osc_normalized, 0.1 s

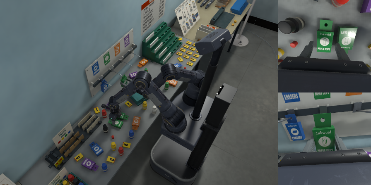R 573 66 184, 100 1 -1, 1 -100 0, 53. L 458 333 63, 0 0 -100, 18 -98 0, 64. Base. Camera -203 1014 1533, 35 -53 -77, -83 -56 0

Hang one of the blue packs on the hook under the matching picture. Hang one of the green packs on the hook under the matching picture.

[0.000, 0.000, 0.000, 0.000, 0.000, 0.000, 0.08, 0.000, 0.000, 0.000, 0.000, 0.000, 0.000, -0.16, 0.000, 0.000, 0.000]
